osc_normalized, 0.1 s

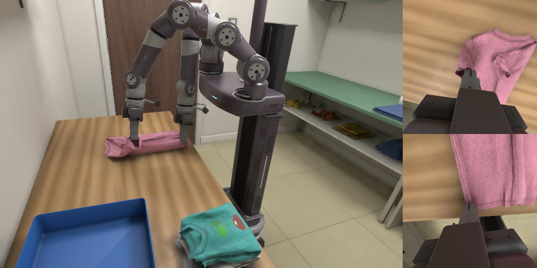R 291 84 825, 7 11 -99, 0 -99 -11, 2. L 498 89 872, 11 12 -99, 0 -99 -12, 3. Base. Camera 581 964 1326, -35 -82 -45, -93 37 5

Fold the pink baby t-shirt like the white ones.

[-0.002, -0.024, 0.001, 0.063, -0.019, -0.004, 0.93, -0.003, -0.062, 0.000, 0.048, -0.012, -0.001, 0.90, 0.000, 0.000, 0.000]
